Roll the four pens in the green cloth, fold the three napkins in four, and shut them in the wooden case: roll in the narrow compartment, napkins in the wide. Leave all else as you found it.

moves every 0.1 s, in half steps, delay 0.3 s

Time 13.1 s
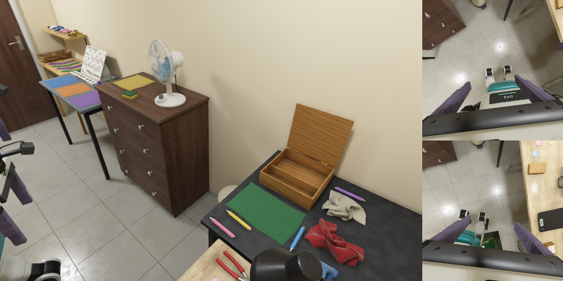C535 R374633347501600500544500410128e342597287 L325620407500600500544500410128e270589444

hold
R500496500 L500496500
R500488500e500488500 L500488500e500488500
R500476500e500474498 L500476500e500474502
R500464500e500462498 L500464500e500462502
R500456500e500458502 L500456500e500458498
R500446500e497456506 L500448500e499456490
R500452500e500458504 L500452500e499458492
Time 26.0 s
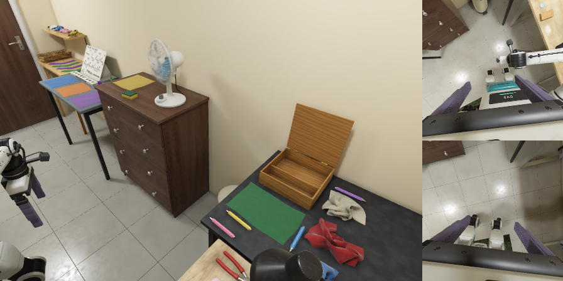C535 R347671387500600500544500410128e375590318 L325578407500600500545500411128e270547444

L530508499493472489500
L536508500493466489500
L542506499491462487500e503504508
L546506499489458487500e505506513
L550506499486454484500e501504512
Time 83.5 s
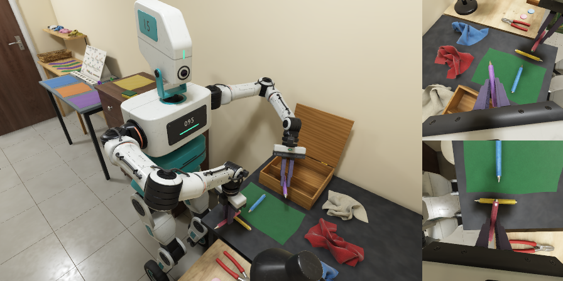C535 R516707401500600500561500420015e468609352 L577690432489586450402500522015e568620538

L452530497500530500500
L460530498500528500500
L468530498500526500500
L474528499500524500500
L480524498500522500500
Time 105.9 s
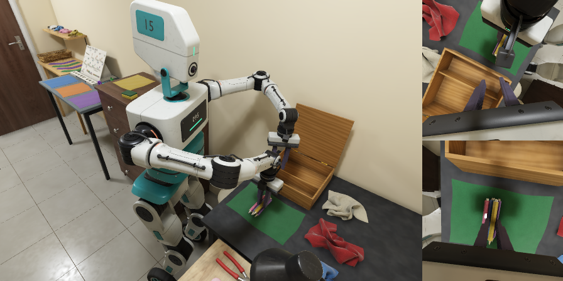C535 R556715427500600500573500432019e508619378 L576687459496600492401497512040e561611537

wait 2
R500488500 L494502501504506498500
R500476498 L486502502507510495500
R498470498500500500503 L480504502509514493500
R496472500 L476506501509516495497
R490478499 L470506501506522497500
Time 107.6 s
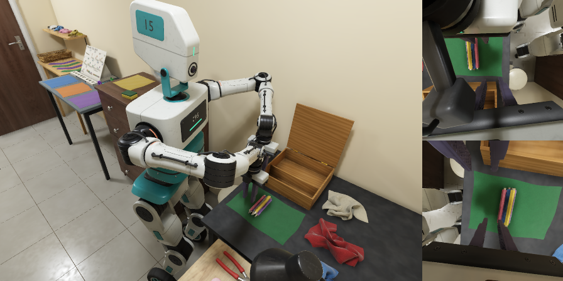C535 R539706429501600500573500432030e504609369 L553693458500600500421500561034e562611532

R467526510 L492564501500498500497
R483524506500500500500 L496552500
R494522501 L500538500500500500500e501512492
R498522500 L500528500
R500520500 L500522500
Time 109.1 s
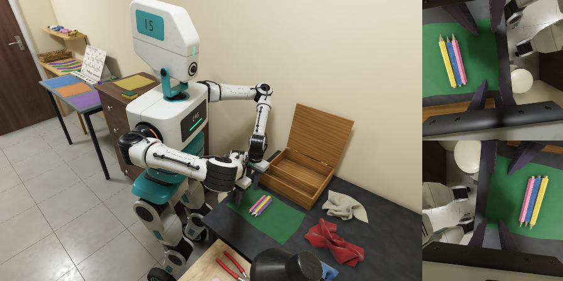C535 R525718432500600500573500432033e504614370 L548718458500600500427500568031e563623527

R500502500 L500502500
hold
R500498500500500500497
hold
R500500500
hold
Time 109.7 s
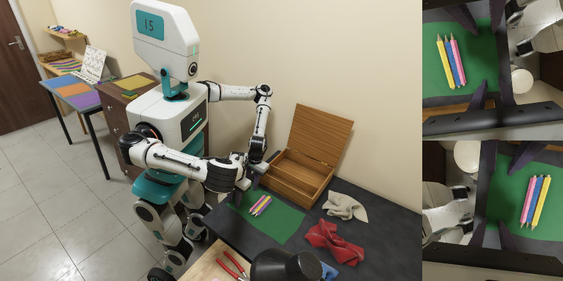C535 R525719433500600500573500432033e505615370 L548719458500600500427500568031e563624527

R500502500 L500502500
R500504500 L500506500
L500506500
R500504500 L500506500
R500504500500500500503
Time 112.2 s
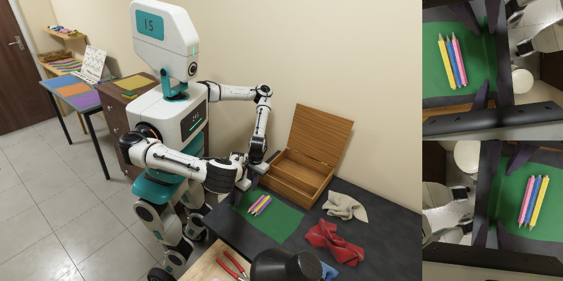C535 R525719432500600500574500432021e504615370 L549720458500600500427500568021e563624526

R503506494500502500496 L502506496500500500496
L502506498
R502506496500500500497 L502506498500500500497
R505506494 L504506498
R505506494498500500497 L504506498500500500497
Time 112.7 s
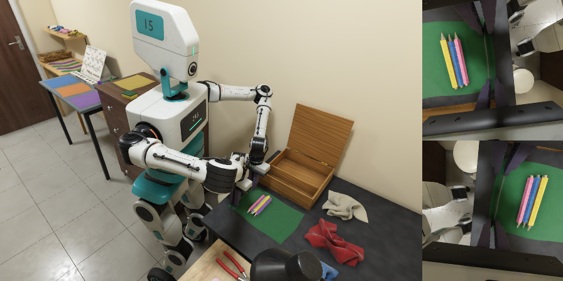C535 R526719432500600500573500432010e504616370 L549720457500600500427500568011e563624525

R503506494 L504504496
R503506494 L504506498
R503504494 L504506498
R503504494 L504506498
hold
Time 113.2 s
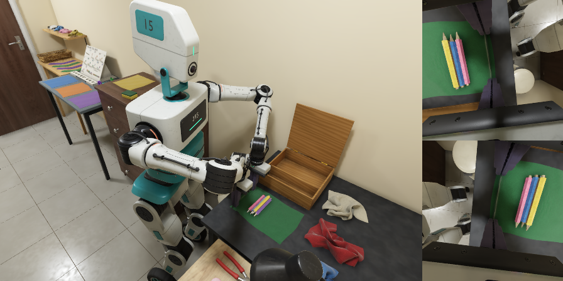C535 R526719431500600500573500432002e504616369 L550720457500600500427500568002e563625525

hold
hold
R502498496 L502500498
R503492494500500502500 L504492498
R505486492 L506486497500498500500
R505484492 L507482495
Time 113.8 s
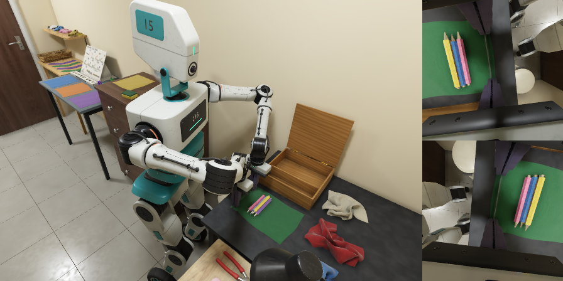C535 R527719431500600500573500432002e504615369 L550720456500600500427500568002e563625525

R505482492 L509480493500500500500
R507480491 L511478491
R511480487 L513478489
R514480485 L513480489
R514480485 L516480486
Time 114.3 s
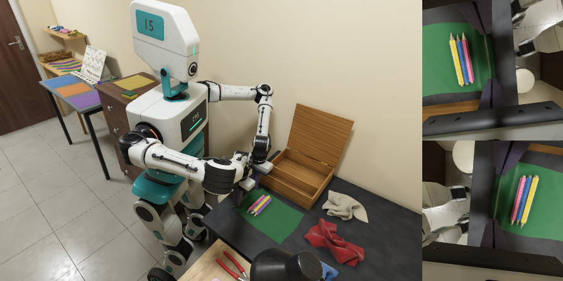C535 R528716429500600500573500432002e503613368 L552716455500600500426500568002e564623525

R516480484 L518480484
R518482482 L520482484
R520486480 L522486482
R521488478 L522490480
R523492476 L522492478
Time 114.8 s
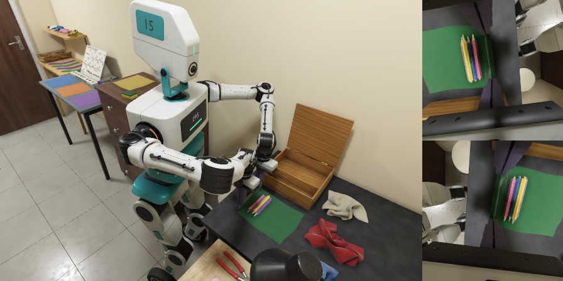C535 R532710426500600500573500432002e501611365 L556710451500600500427500568002e564620523

R522496478 L522494480
R521500478 L522498480
R520504480e498498498 L522504480
R520508480 L522510482
R518510482 L520512484
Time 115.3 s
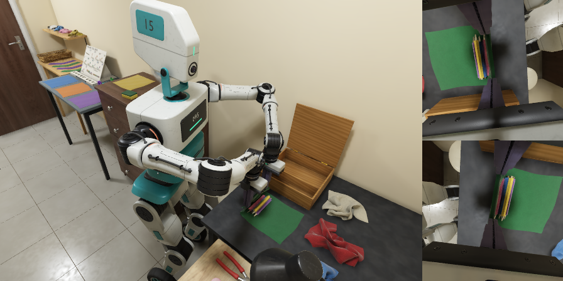C535 R538707420500600500573500432002e500610363 L562707446500600500427500568002e564619518

R516510484 L518510486
R514510485 L516510486
R511512487500500500500 L513512487
R511512487 L511512491
R509510489 L509510493e499500488
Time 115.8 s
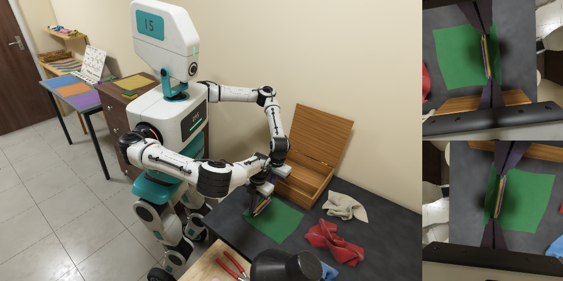C535 R544709415500600500573500432002e500611362 L567709441500600500427500568002e564621513

hold
R500502498 L502500498
hold
L502500500
hold
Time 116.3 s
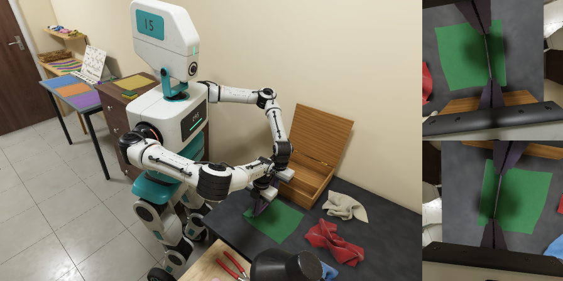C535 R546711413500600500573500432002e500613362 L570712438500600500427500568002e564622510

R502502498 L504502498
R504506496500500500510 L507504495500500500510
R505506494500500500505 L507504493500500500505
R505504494498500500509 L505502494500500500509
R505502494 L504502496
R504500496500500500506 L504502496500500498504
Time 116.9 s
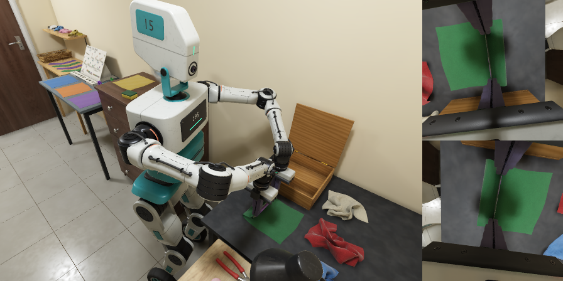C535 R547712412500600500573500432002e500614362 L571712438500600500427500568002e564623510

R505500494 L505502494
R507502495500500500516 L505502494500500500511
R509502495 L507502493
R509502493500500500504 L509502491500500500505
R511502489 L509502489
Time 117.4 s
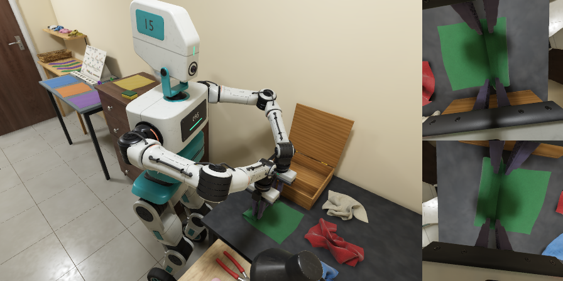C535 R548713411500600500573500432017e500614362 L572712437500600500426500568016e564623508

R511502489500500500505 L511502489500500500504
R511500489 L511502489
R511500489 L511500489500500500503
R513500487 L513500487
R513500487500500500506 L513500487500500500503
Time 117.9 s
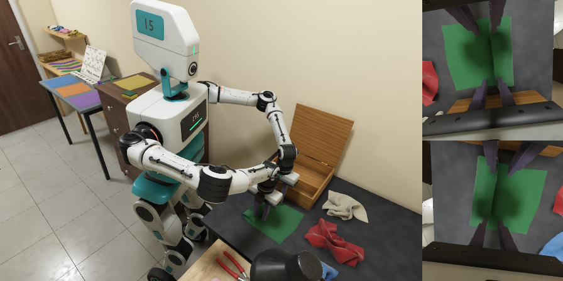C535 R550713408500600500573500432030e500615363 L575713434500600500426500568030e564624505

R511498491 L511498489
R509494493500500498504 L509492491500500500504
R507480495 L507480493
R505470494e498480498 L504470496
R502478498e500482500 L502480498e502484500
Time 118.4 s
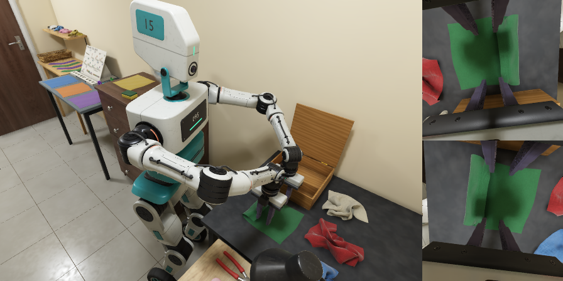C535 R554713405499600500573500432036e500616363 L578713431500600500427500568036e563625502

hold
L500500500
hold
R500500500500500500492 L498500502500500500493
R495502508 L493502505
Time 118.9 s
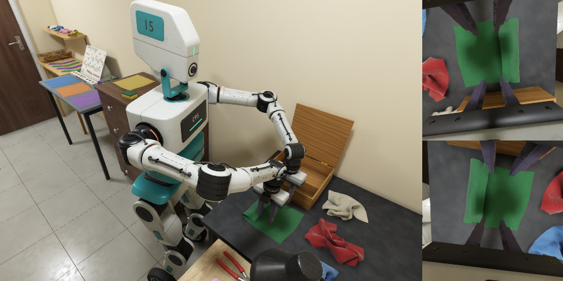C535 R555708405500600500574500432040e500613362 L579708430500600500426500568040e563622501

R490504515500500500482 L487504511500500500482
R488508519 L484508514
R490512517 L485510512
R495516510 L491516505
R498522502 L498522502
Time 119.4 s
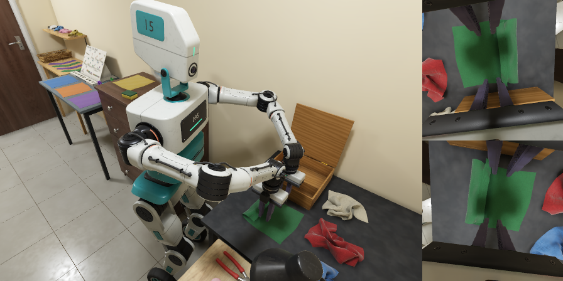C535 R554709406500600500574500432022e500613362 L577709431500600500426500568022e563622502

R500524498 L500524500
R500524498 L500524498
R500520500 L500520500
R498518502 L500518502
R500514502 L500514502
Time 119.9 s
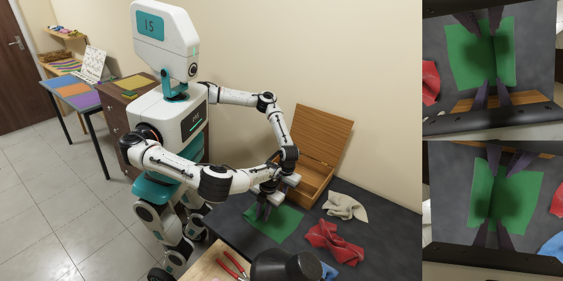C535 R552714408500600500574500432022e500616363 L575713433500600500426500568022e563624504

R500510502 L498510500
hold
hold
hold
R502498498 L502498498
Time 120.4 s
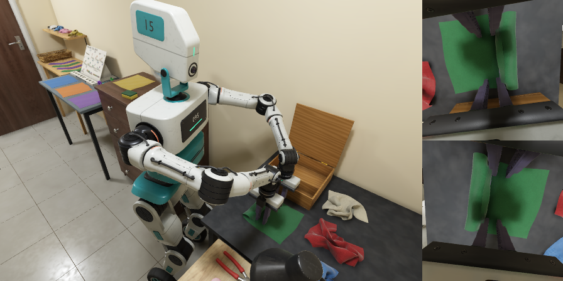C535 R552718408500600500574500432022e501619364 L575718433500600500426500568022e563627503

R507496495 L507496495
R511490487 L511490487
R516486482 L516486482
R523482472e502488500 L525482475
R530482463 L534482467
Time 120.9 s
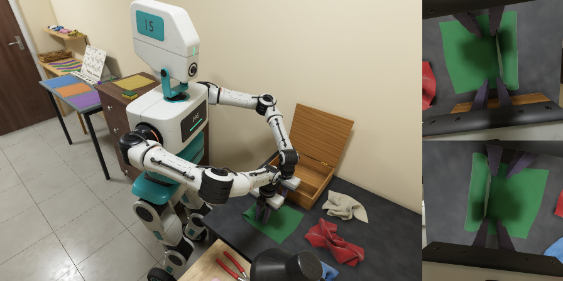C535 R553718408500600500574500432022e501619364 L576718432500600500427500568022e563627503

R542488450 L545488455
R551498443 L552498445
R552502445 L554502446
R543504454 L547504453
R530506469 L532508469
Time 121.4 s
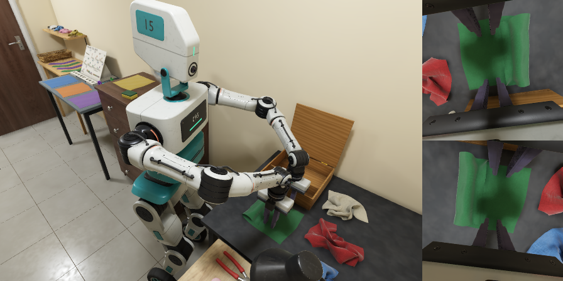C535 R560714399500600500574500432022e501618364 L584714424499600500426499568022e561627493

R518510484 L516512482
R509514493 L511514493
R504514496 L506514497
R502510498 L502510498
hold
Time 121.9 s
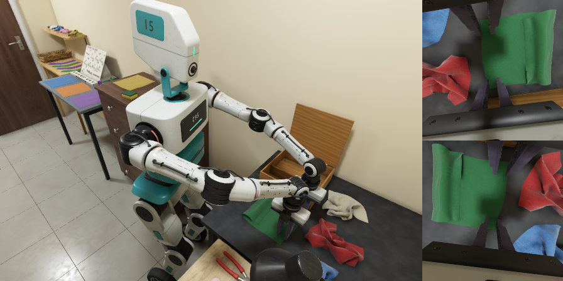C535 R570715389500600500574500432022e503623368 L594715414499600500426499568022e551631473

hold
hold
R498502502 L500504500
R496508504 L500508502
R493510505 L498510502
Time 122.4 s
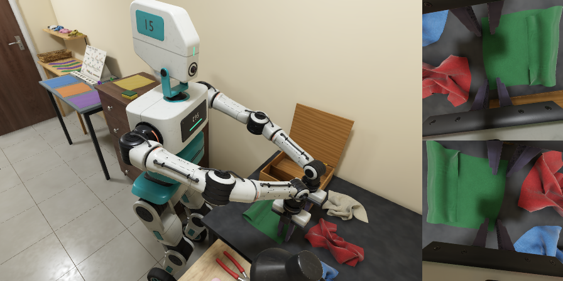C535 R571717389500600500574500432022e503625368 L594717414500600500426500568022e549633471

R493508505 L498508502
L498506502
R500502502
hold
hold
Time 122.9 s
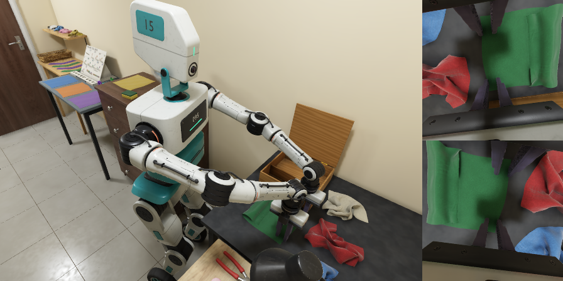C535 R570719389500600499574500432022e503625368 L594719414500600500426500568022e549634471

R500500500
R500502500 L500502500
R500506500 L500504500
R500506500 L498506500
R500508500 L498508500
L500508500
hold
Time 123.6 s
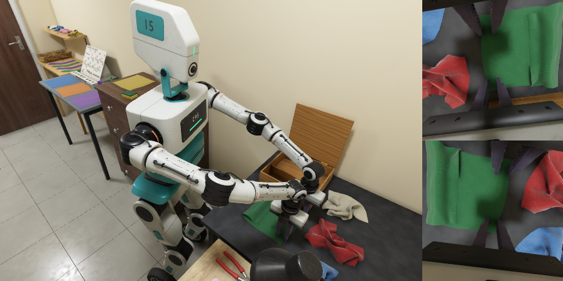C535 R570719390500600499574500432022e503625368 L594720414500600500426500568022e549634472

hold
R500508500500500500495 L500508500500500500496
hold
hold
L500506500
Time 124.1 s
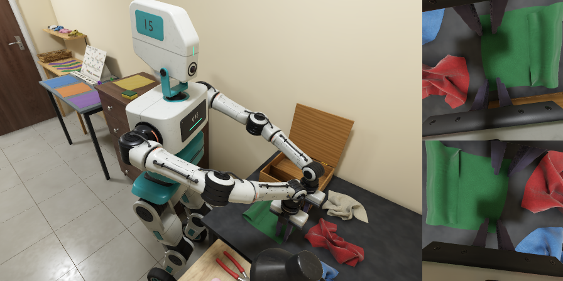C535 R570719390500600499574499432022e503626368 L594720414500600500426500568022e549634471

R498506500502500502497 L498506500500500500497
hold
R498508502500500500497 L498506502500500502496
R496508504
R494508503500500502497 L496506504500500500497
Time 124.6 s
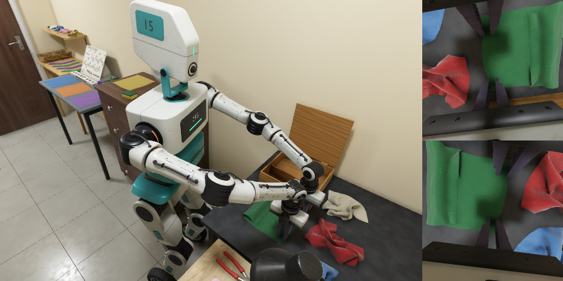C535 R570719390500600500574500432015e503626368 L594720414501600500426500568015e550634472

hold
R496508504500500502497 L498508504500500500497
L498508504
R494508503 L497508506502500502506
R494508503 L497508506
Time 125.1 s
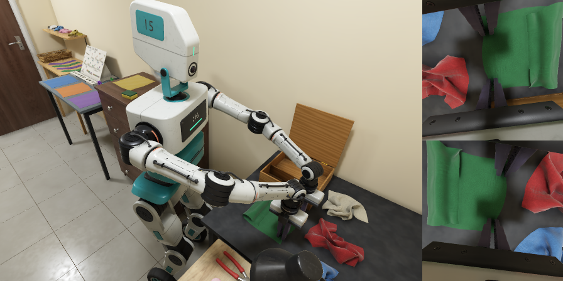C535 R570719390500600499573499432003e503626368 L594720415501600500426501568001e551634474

R494506503502500500495
L495508506
R496508502500500502500 L495508506500500500495
hold
hold
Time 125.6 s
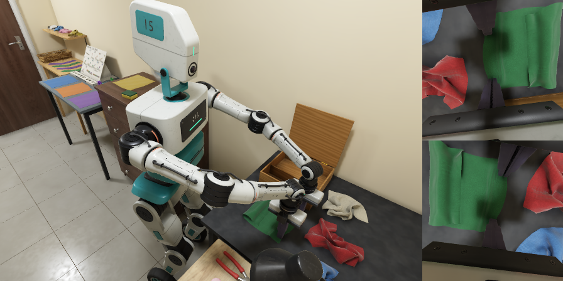C535 R569719391501600500573499432000e502625367 L593720415500600500427500568003e551634475

L500508502
hold
hold
hold
hold
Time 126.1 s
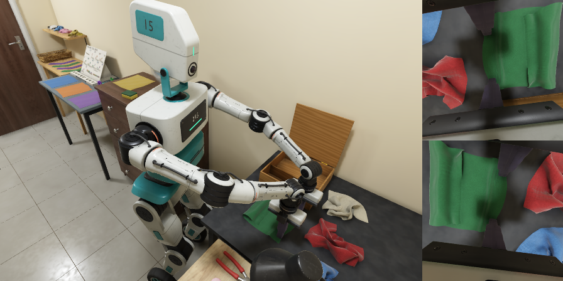C535 R569719391500600500573499432000e502625367 L593720415500600499427501568000e552634476

R498502502 L500502502
R496496502502500502510 L500496504502500500510
R496494502 L498492504
R496492502500500500525 L498492504500500500525
R496494504 L495494506
R495498506500500500534 L495498506500500500515
R493500507 L496500504
R493500505 L496500504
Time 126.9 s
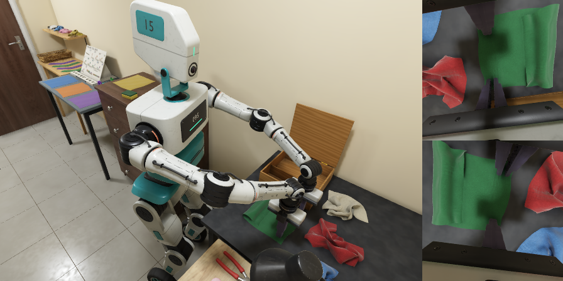C535 R568718391500600500573500432000e502625367 L592718416500600500427500568019e553633478

R496500504
L498500502
hold
hold
R504500496 L504500496
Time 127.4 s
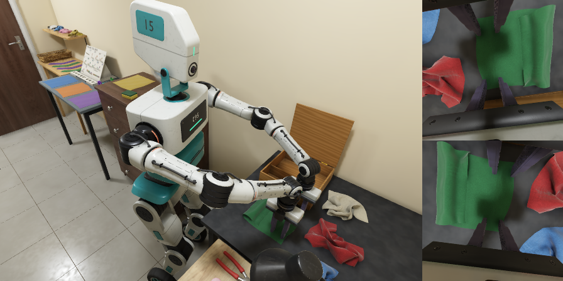C535 R566718393500600500573500432034e502624366 L591718417500600500427500568034e555632480

R509500493 L507500493
R509502493 L505502492500500502500
R505502494 L504502496
R502504498 L502504498
R502506500 L500508498
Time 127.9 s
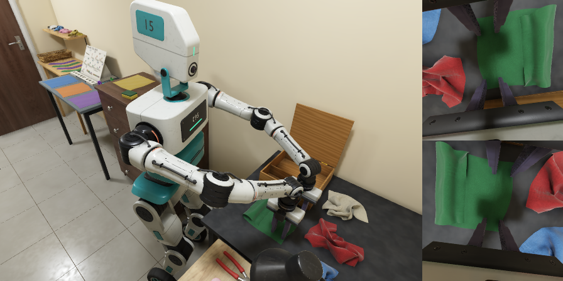C535 R567718392500600500573500432034e502624366 L592718417500600500427500568034e554632479

R500506500
hold
hold
hold
R500502500 L500502500
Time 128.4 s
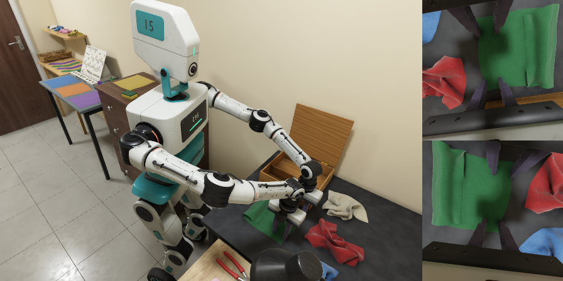C535 R568719391500600500573501432034e502625367 L592719416499600500427499568034e553633477

R500504500 L500504500
R500506500 L500506500
R500506500 L500508500
hold
R500506500500500500500
hold
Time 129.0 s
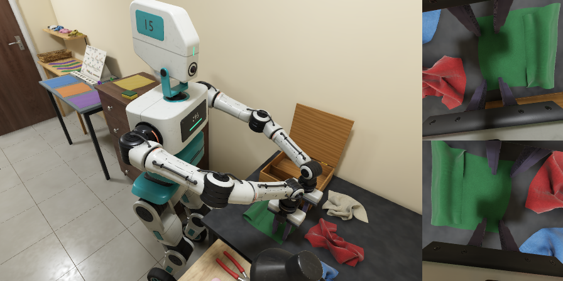C535 R568719391500600500573500432034e502625367 L592720416500600500427500568034e553634477

hold
R500506500500500500495 L500508500500500500495
hold
R500508500
hold
L500506500
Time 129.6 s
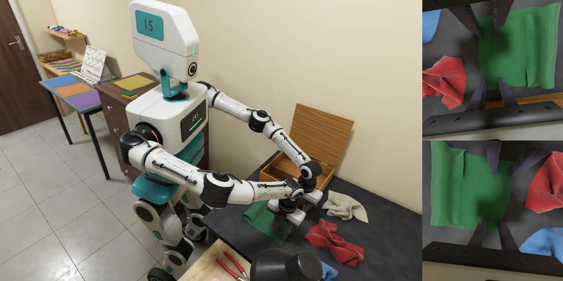C535 R568719391500600500573499432034e502625367 L592720416500600500427500568034e553634477

R500506500
R500506500502500502497 L500508502500500502497
R498508502 L498508504
R496508504500500500495 L498508504502500500495
L498508504
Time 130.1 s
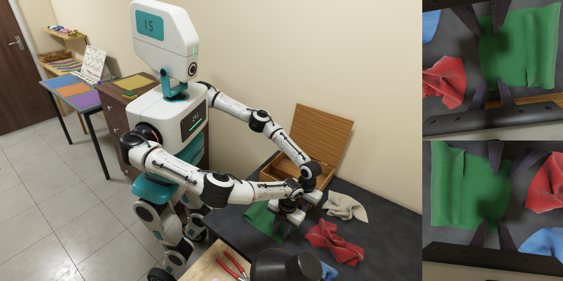C535 R568719391500600500573499432029e502625367 L592720416500600500427500568029e553634477

R496508504500500502497 L498508504500500500497
R495506506502500502500 L495508506
R495506506502500502496 L495508506500500502496
R496508504
R496508504500500500496 L498506504502500500496
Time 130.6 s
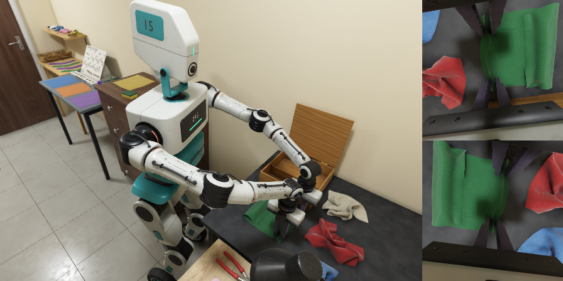C535 R568719392500600500573499432019e502625367 L592720416500600500427500568019e553634478

R493508505 L495508506
R494508503502500502497 L497508506500500500497
R494508503 L497508506
R494508503500500502497 L498508504502500502497
R494508503 L495508506
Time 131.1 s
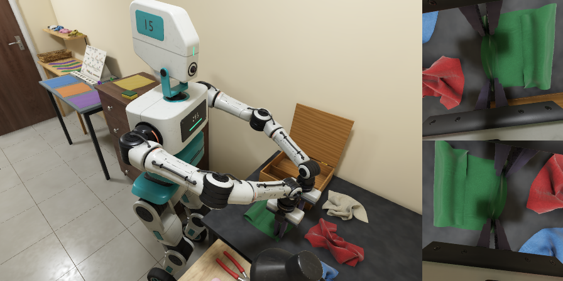C535 R567719392501600500573499432011e502625366 L591720417500600500426500568011e554633479

R496508504
R496508504 L495508506
R494508503
hold
hold
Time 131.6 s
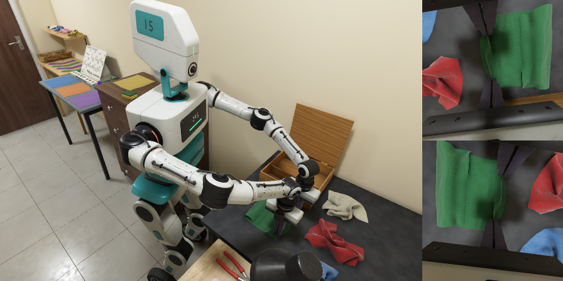C535 R566719393501600500573499432002e502625366 L591720417500600500426500568002e555633480

R498508502
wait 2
R496500502 L498502504
R496494504 L497494506
R498484504 L497484508
R498478504 L495476508
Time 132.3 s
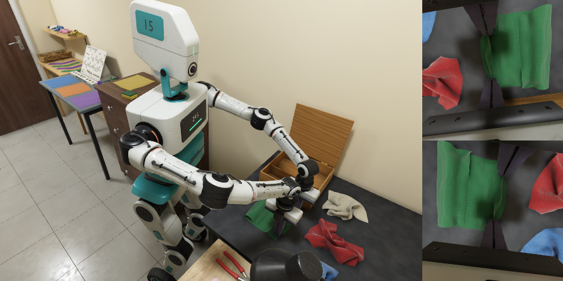C535 R566719393500600500573500432002e502625366 L590720418500600500426500568002e555633481

R498476504 L495476508
R495476506 L495476508
R493474507 L493474507
R493472507 L491472509
R491472509 L489472509
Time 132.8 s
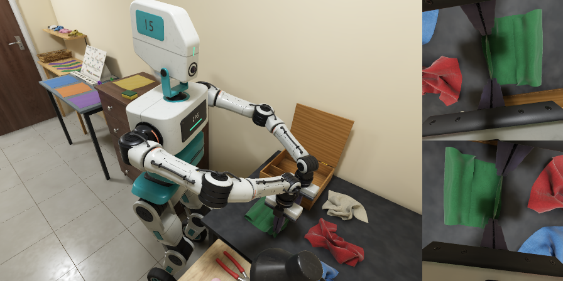C535 R565715394500600500573500432002e501623364 L589715420500600500427499568002e557631485

R489470511502500502500 L489470511
R487470513 L487468513
R484472514 L486470515
R482472516e493470493 L484472516
R480472518e493472493 L480472518e509476529
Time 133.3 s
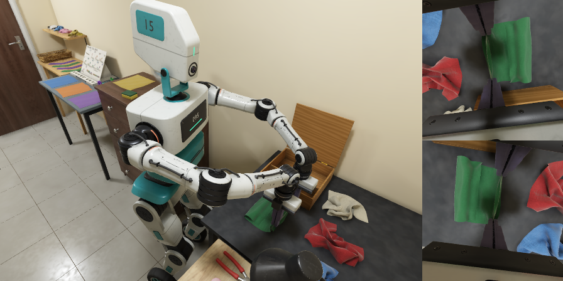C535 R563707397500600501573501432002e500618362 L586707422500600500427500568002e560627490

R478474520 L478474522
R476476521 L478476522
R475478523 L475480523
R473482525 L473482525500500500500
R471486527 L471486527
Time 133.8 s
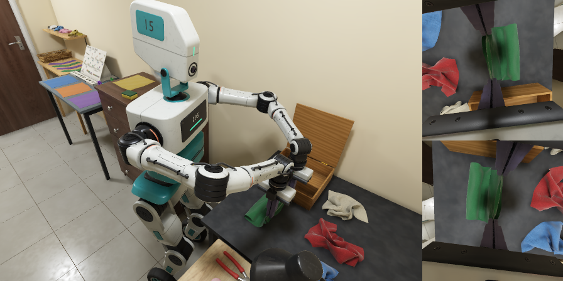C535 R557699402500600501573501432002e498612360 L581699427500600500426500568002e563621498

R471488527 L471488529
R471492527 L471492529
R471498527e500488502 L471498527
R471504527 L473504527
R471508527 L473508527
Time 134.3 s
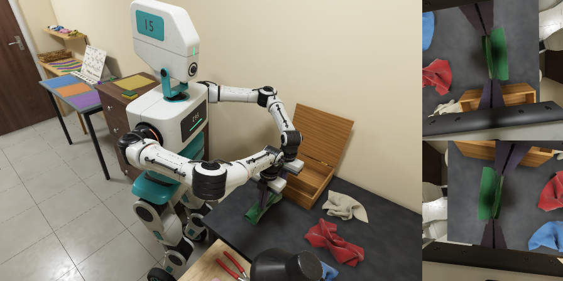C535 R550695409500600501573501432002e497608359 L573695434500600500426500568002e564619507

R473512525 L473512525
R475516523 L475516523
R478518522 L478518522e500500518
R480520520 L480520520
R482522516 L482522516
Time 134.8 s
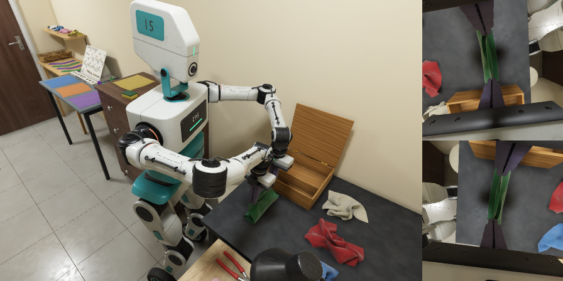C535 R542696416500600501573501432002e497607359 L566696441500600500427500568002e565619515

R482524514 L484524514
R487524513 L489524513
R489522511 L491522511
R491522507 L491522509
R493522505 L493522507
